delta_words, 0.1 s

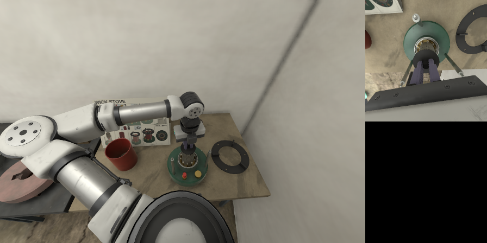R 25 454 298, 0 100 1, 97 0 25, 15. Base. Camera 666, 0 71 70, 100 0 0

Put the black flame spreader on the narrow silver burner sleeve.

R right 2 down 1 away 1 close 6 B500500500
